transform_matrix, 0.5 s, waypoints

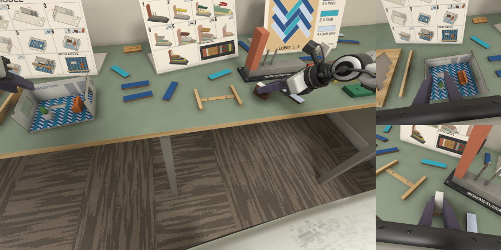R 563 -432 35, 66 25 -71, 36 -93 0, 21. L 648 338 140, 64 2 -77, 3 -100 0, 32. Base. Camera 143 -20 450, 61 -17 -78, -26 -96 0
right matrix: 0.663 0.357 0.658 0.563 0.253 -0.934 0.251 -0.432 0.704 0.000 -0.710 0.035; gripper: 0.021
left matrix: 0.769 0.034 0.638 0.648 0.026 -0.999 0.023 0.338 0.639 -0.001 -0.769 0.140; gripper: 0.032
base: 0.000 0.000 0.000

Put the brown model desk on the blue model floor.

right matrix: 0.667 0.342 0.662 0.563 0.243 -0.940 0.241 -0.432 0.705 0.000 -0.709 0.122; gripper: 0.000
left matrix: 0.769 0.035 0.638 0.648 0.025 -0.999 0.024 0.338 0.638 -0.002 -0.770 0.140
